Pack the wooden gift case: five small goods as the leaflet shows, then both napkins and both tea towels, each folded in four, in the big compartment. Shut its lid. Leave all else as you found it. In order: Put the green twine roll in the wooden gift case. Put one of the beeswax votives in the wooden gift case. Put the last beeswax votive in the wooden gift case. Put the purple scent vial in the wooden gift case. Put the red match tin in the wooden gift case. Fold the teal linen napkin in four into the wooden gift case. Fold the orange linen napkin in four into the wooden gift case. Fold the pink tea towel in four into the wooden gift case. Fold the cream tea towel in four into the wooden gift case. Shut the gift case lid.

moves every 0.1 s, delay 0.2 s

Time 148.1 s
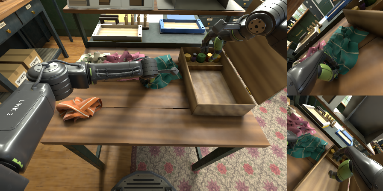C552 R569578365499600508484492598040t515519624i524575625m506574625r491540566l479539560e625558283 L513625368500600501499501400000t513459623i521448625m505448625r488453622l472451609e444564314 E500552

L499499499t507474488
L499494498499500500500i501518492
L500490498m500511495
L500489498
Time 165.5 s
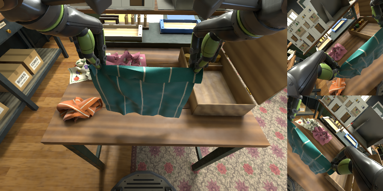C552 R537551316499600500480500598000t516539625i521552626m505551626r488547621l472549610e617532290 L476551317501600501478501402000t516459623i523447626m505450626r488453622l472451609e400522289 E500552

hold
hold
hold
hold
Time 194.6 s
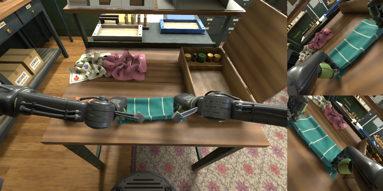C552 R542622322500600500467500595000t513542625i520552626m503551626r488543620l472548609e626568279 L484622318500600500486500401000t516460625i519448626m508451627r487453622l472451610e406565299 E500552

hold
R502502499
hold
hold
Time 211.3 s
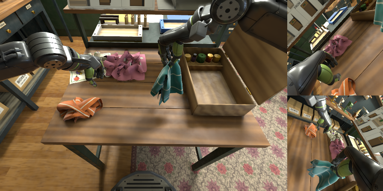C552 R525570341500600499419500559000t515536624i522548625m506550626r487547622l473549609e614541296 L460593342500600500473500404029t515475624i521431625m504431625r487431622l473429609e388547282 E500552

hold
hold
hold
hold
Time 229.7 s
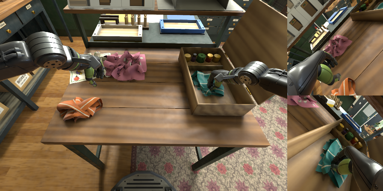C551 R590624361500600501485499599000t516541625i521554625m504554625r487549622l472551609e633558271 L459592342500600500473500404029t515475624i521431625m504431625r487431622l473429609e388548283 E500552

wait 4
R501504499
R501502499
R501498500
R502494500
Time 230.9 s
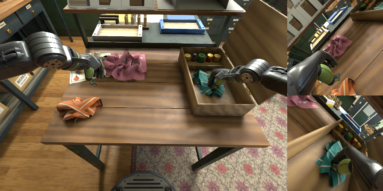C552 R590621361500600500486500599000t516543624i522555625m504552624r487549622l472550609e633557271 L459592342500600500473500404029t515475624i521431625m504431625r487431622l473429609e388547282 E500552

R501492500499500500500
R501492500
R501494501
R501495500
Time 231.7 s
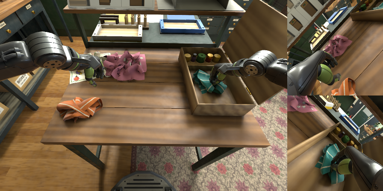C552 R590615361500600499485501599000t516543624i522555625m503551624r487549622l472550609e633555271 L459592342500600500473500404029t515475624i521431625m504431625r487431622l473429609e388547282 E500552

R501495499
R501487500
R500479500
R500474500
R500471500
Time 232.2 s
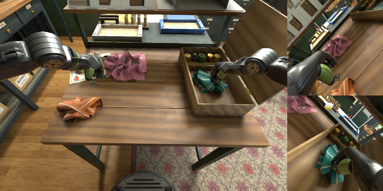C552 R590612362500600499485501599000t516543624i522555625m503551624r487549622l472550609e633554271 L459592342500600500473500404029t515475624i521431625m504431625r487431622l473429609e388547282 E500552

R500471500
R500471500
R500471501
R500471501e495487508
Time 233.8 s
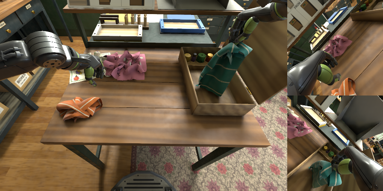C552 R586561362499600505482494598000t516543624i522555625m503551624r487549622l472550609e632541273 L459592342500600500473500404029t515475624i521431625m504431625r487431622l473429609e388547282 E500552

R498472497503498501500
R498472497503498501500
R496472497504498501500
R494472496504498501500
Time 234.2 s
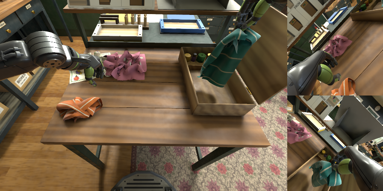C552 R585548361498599510479490597000t516543624i522555625m503551624r487549622l472550609e631537274 L459592342500600500473500404029t515475624i521431625m504431625r487431622l473429609e388547282 E500552

R491473495504498501500
R485478493503497501500
R480482492502496500500
R477488492502495500500e489486511
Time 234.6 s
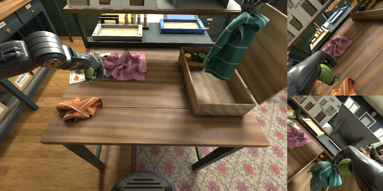C552 R581535360496599515477484596000t516543624i522555625m503551624r487549622l472550609e629533276 L459592342500600500473500404029t515475624i521431625m504431625r487431622l473429609e388547282 E500552

R475493491502495501500e490487510
R474497491502496501500
R472499491501496501500
R472500491501496501500
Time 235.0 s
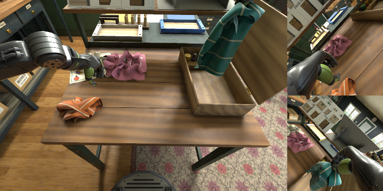C552 R571530357495598518471481594000t516543624i522555625m503551624r487549622l472550609e627530278 L459592342500600500473500404029t515475624i521431625m504431625r487431622l473429609e388547282 E500552

R473500491501496501500
R473500491501495501500
R473500491501495501500
R473500491502496501500
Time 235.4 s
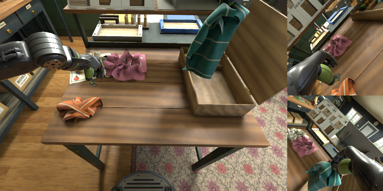C552 R559529354493598519466479592000t516543624i522555625m503551624r487549622l472550609e624529281 L459592342500600500473500404029t515475624i521431625m504431625r487431622l473429609e388548282 E500552

R473500490502496501500e484487513
R473499491501496501500
R473499491501496501500
R473499491502496501500
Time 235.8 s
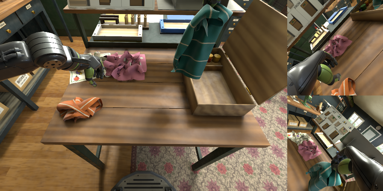C552 R546529351490597521460477589000t516543624i522555625m503551624r487549622l472550609e621527284 L459592342500600500473500404029t515475624i521431625m504431625r487431622l473429609e388547282 E500552

R474500491502496500500
R479500492501496500500
R485500494
R493500497500499501500
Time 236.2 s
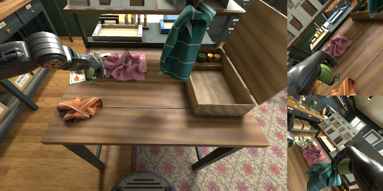C552 R534528347489597522455475586000t516543624i522555625m503551624r487549622l472550609e617524288 L459592342500600500473500404029t515475624i521431625m504431625r487431622l473429609e388547282 E500552

R499501498
hold
hold
hold
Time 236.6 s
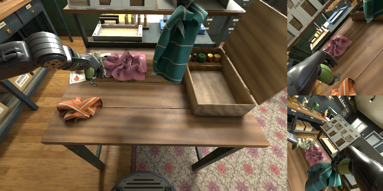C552 R529528346488597522453475585000t516543624i522555625m503551624r487549622l472550609e615523290 L460592342500600500473500404029t515475624i521431625m504431625r487431622l473429609e388547282 E500552

hold
hold
hold
hold
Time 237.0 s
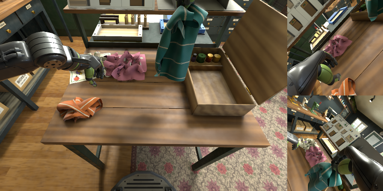C552 R529528346488597522453475585000t516543624i522555625m503551624r487549622l472550609e615523290 L460592342500600500473500404029t515475624i521431625m504431625r487431622l473429609e388547282 E500552

hold
hold
hold
hold
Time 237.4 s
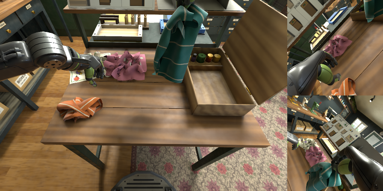C552 R529528346488597522453475585000t516543624i522555625m503551624r487549622l472550609e615523290 L460592342500600500473500404029t515475624i521431625m504431625r487431622l473429609e388547282 E500552

hold
hold
hold
hold
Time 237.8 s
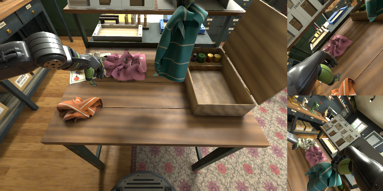C552 R529528346488597522453475585000t516543624i522555625m503551624r487549622l472550609e615523290 L460592342500600500473500404029t515475624i521431625m504431625r487431622l473429609e388547282 E500552

R507501499500501500500
R514501498499503500500
R522501498499504500500
R528501497498505499500e503495494
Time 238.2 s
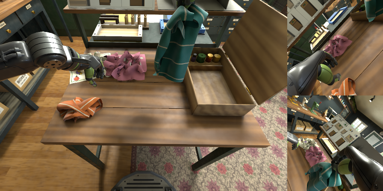C552 R530528346488597522453475585000t516543624i522555625m503551624r487549622l472550609e615523289 L460592342500600500473500404029t515475624i521431625m504431625r487431622l473429609e388547282 E500552

R530502497498506499500e504495493
R530502498498506499500e503496494
R530502498497506499500
R530502498497506500500
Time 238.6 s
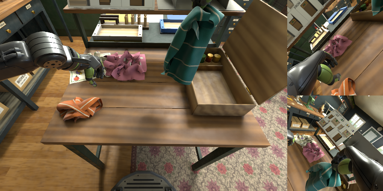C552 R541528345490597521460477589000t516543624i522555625m503551624r487549622l472550609e620524285 L460592342500600500473500404029t515475624i521431625m504431625r487431622l473429609e388547282 E500552

R529501497498506500500
R530502497498507499500
R530502498498507499500
R529502498498506499500
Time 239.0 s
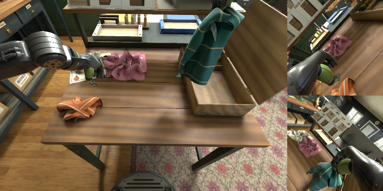C552 R553529345493598518468481593000t516543624i522555625m503551624r487549622l472550609e625526279 L459592342500600500473500404029t515475624i521431625m504431625r487431622l473429609e388547282 E500552

R529502498497506499500
R530502498497506499500
R530502498498506499500
R530502497498506499500
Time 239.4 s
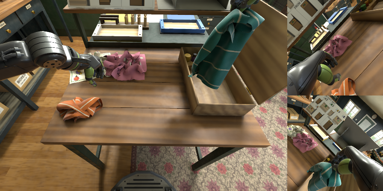C552 R565529344496599515477485596000t516543624i522555625m503551624r487549622l472550609e628528275 L459592342500600500473500404029t515475624i521431625m504431625r487431622l473429609e388547282 E500552

R529504497498507499500e501495495
R528507497497507500500
R525513496497507500500
R522519496497506499500
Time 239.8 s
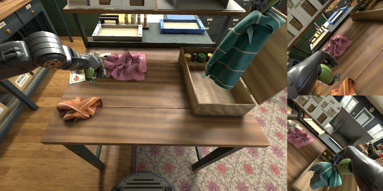C552 R577530343498599512486488598000t516543624i522555625m503551624r487549622l472550609e631530270 L459592342500600500473500404029t515475624i521431625m504431625r487431622l473429609e388547282 E500552

R517524496497505499500
R511526496497504500500
R506528496497503500500
R504529496497502500500
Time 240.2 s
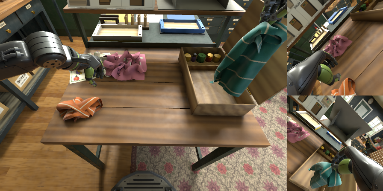C552 R586537342500600507495493600000t516543624i522555625m503551624r487549622l472550609e634533266 L459592342500600500473500404029t515475624i521431625m504431625r487431622l473429609e388547282 E500552

R503529496497502500500
R503528496497503500500
R502524496
R502517497499501500500
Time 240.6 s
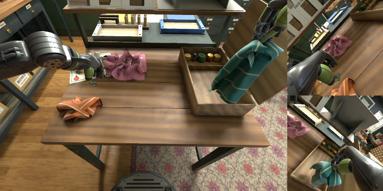C552 R588549340500600503499497600000t516543624i522555625m503551624r487549622l472550609e636538262 L459592342500600500473500404029t515475624i521431625m504431625r487431622l473429609e388547282 E500552

R502509498499501500500
hold
R501501499
hold
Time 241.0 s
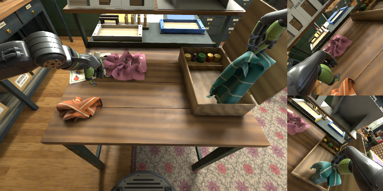C552 R588556339500600500501500600000t516543624i522555625m503551624r487549622l472550609e637540261 L459592342500600500473500404029t515475624i521431625m504431625r487431622l473429609e388547282 E500552

hold
hold
R501501499
hold
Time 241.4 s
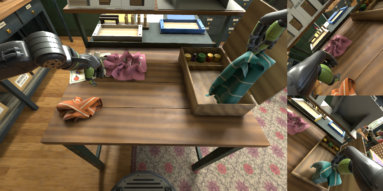C552 R588556339500600500501500600000t516543624i522555625m503551624r487549622l472550609e637540261 L459592342500600500473500404029t515475624i521431625m504431625r487431622l473429609e388547282 E500552

hold
R501503501
R501505505
R502507510
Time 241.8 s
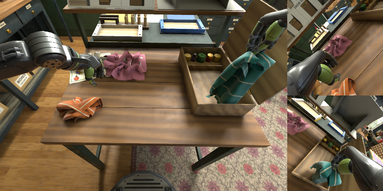C552 R588556339500600500501500600000t516543624i522555625m503551624r487549622l472550609e637540261 L459592342500600500473500404029t515475624i521431625m504431625r487431622l473429609e388547282 E500552

R502509513
R501510514
R501510514
R501510514
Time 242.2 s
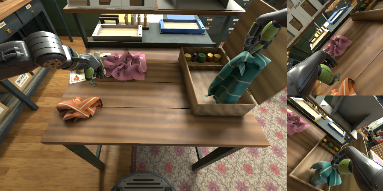C552 R588558343500600500501500600000t516543624i522555625m503551624r487549622l472550609e636540263 L459592342500600500473500404029t515475624i521431625m504431625r487431622l473429609e388547282 E500552

R502511514e494495513
R501510514
R501509514
R501511514
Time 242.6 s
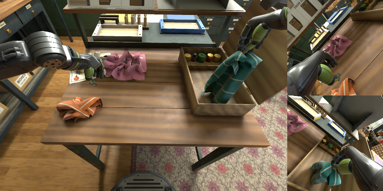C552 R588563350500600500501500600000t516543624i522555625m503551624r487549622l472550609e635540267 L459592342500600500473500404029t515475624i521431625m504431625r487431622l473429609e388547282 E500552

R502511514
R502511514
R501510514
R501510514
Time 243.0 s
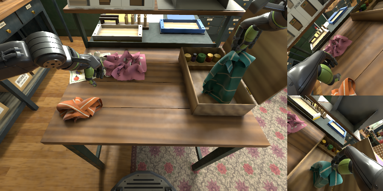C552 R588567356500600500501500600000t516543624i522555625m503551624r487549622l472550609e633541271 L459592342500600500473500404029t515475624i521431625m504431625r487431622l473429609e388547282 E500552

R502511514
R501510514
R501510514
R501511514
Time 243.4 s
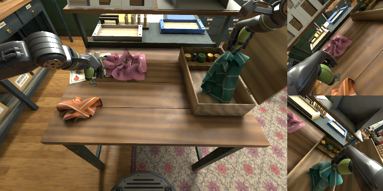C552 R588571363500600500501500600000t516543624i522555625m503551624r487549622l472550609e631541275 L459592342500600500473500404029t515475624i521431625m504431625r487431622l473429609e388547282 E500552

R502511514
R502511514
R501510514
R501510514
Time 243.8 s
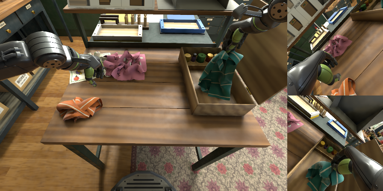C552 R588575369500600500501500600000t516543624i522555625m503551624r487549622l472550609e629543279 L459592342500600500473500404029t515475624i521431625m504431625r487431622l473429609e388547282 E500552

R501510513
R501511513e489496514
R501511514e489496513
R502510514e489500513
